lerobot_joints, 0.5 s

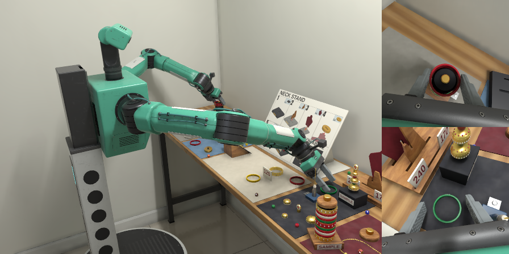R joints 99 63 -123 86 -131 64 99, 665 -620 31, 35 -57 -74, -84 -54 1, 75. L joints 106 42 -115 108 -126 74 98, 683 251 133, 61 26 -75, 39 -92 0, 56. Torso joints 563. Base. Camera -236 -1471 732, 36 86 -36, 91 -42 -7
{"right_j1.pos": 98.9, "right_j2.pos": 63.3, "right_j3.pos": -122.8, "right_j4.pos": 86.1, "right_j5.pos": -130.5, "right_j6.pos": 64.4, "right_j7.pos": 98.6, "right_grip.pos": 69, "left_j1.pos": 106.1, "left_j2.pos": 41.7, "left_j3.pos": -115.4, "left_j4.pos": 108.0, "left_j5.pos": -126.3, "left_j6.pos": 74.1, "left_j7.pos": 98.5, "left_grip.pos": 51, "t1.pos": 562.5, "forward.pos": 0.0, "left.pos": 0.0, "turn_left.pos": 0.0}

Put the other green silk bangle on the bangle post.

{"right_j1.pos": 97.6, "right_j2.pos": 62.9, "right_j3.pos": -123.0, "right_j4.pos": 85.6, "right_j5.pos": -131.2, "right_j6.pos": 63.4, "right_j7.pos": 99.7, "right_grip.pos": 69, "left_j1.pos": 101.8, "left_j2.pos": 40.8, "left_j3.pos": -117.7, "left_j4.pos": 107.0, "left_j5.pos": -131.4, "left_j6.pos": 71.6, "left_j7.pos": 102.3, "left_grip.pos": 50, "t1.pos": 562.4, "forward.pos": 0.1, "left.pos": 0.1, "turn_left.pos": 0.0}
